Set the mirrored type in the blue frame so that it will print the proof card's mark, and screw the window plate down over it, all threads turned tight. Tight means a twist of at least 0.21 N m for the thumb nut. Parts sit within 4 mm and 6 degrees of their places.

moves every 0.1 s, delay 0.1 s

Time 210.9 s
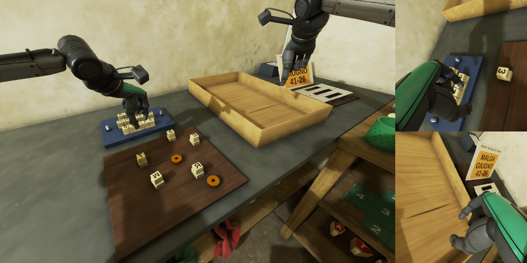C536 R570540380501600498546501589020t516522624i515571626m507543574r490541566l478539560e574508276 L455560349497600502470501405020t515477625i515428626m506456574r490460566l479461560e389513265 E503514

L517499463498544499500e486513488
L516500465498544499500e492512495
L515499468499544498500e495510497
L514501469498544499500
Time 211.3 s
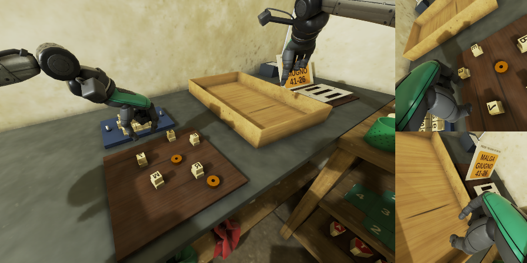C536 R570540380501600498546501589020t516522624i515571626m507543574r490541566l478539560e574508276 L461560334498600502421500438020t515477625i515428626m506456574r490460566l479461560e383518260 E503514

L513500472499543499500
L513501472499543499500
L512501473498544499500
L512502474498544500500e516501519
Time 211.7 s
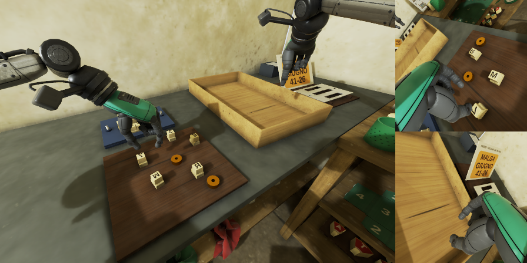C536 R570540380501600498546501589020t516522624i515571626m507543574r490541566l478539560e574508276 L466561322500600502400500493020t515477625i515428626m506456574r490460566l479461560e384522262 E503514

L512502476499543500500
L511502478499541500500
L510503480499536500500
L508503484499531500500e517501516
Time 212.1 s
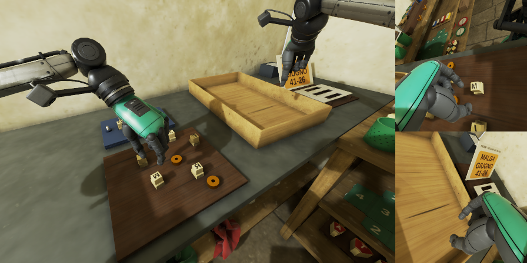C536 R570540380501600498546501589020t516522624i515571626m507543574r490541566l478539560e574508277 L471562313500600501413499549020t515477625i515428626m506456574r490460566l479461560e391523270 E503514

L506504487499525500500e514499512
L504505490499519500500
L503503493499512500500
hold
